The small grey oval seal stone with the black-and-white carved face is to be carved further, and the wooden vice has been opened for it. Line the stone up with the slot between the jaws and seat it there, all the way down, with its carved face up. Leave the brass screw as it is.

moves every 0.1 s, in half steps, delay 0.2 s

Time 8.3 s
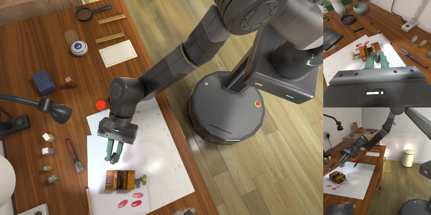C572 R471661250488557419401499515016e541563321

R516508450499478498500
R513506469499486498500
R507502486500492500500
R503498497
hold
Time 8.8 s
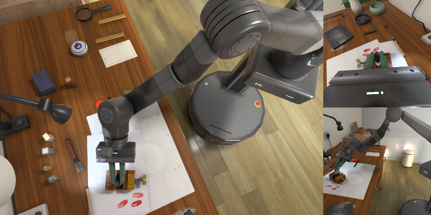C572 R474663240501558418400500500016e538572316

hold
hold
R500510500498498501500
R500522500
R500528500500498500500
R501526502
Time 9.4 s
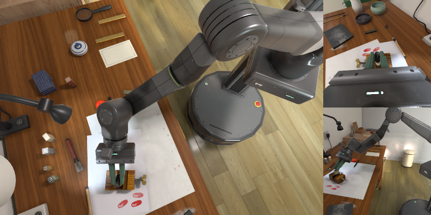C572 R473666240502557418400500498016e537575316

R503526501
R503520501
R503514501
R503510501
hold
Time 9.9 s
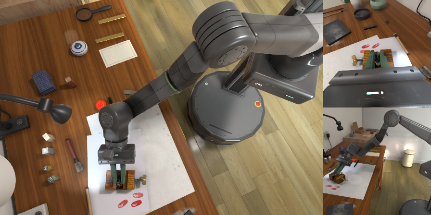C572 R473673240502557418400500498016e536580315

hold
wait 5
R501496502500500500510
R501496502500500500506
R503498501
hold
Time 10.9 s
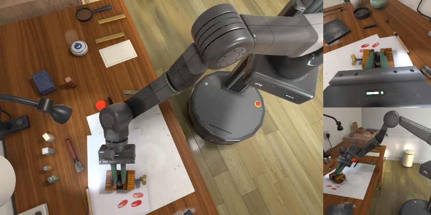C572 R473673240502558418400500498026e536580315

hold
hold
hold
hold
R503490501
R503476501
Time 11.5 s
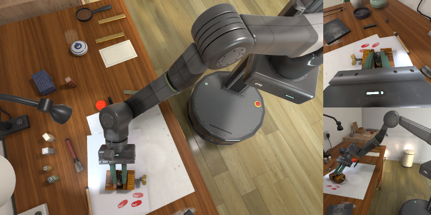C572 R473673240502557418400500498022e536580315

R502456510500500500515
R503438523
R503426538
R503426549
R501440549
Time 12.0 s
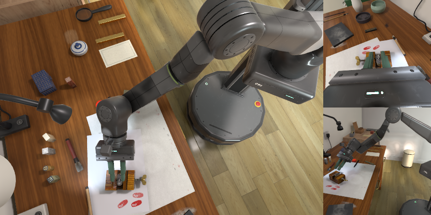C572 R473658246502557418400500498037e538570319

R503458538
R503474523
R502488510
hold
hold
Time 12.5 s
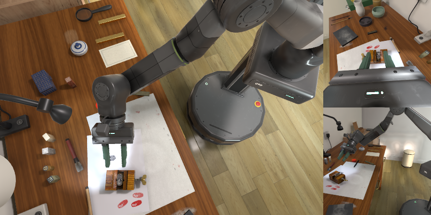C572 R473651253502558418400501498037e540562325

hold
hold
hold
hold
hold
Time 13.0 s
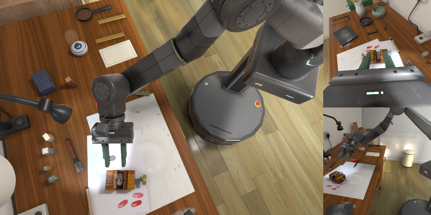C572 R473651253502558418400501498037e540562325

hold
hold
hold
hold
hold
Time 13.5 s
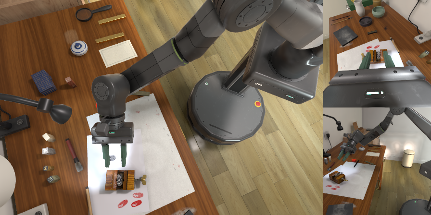C572 R473651253502558418400501498037e540562325

done
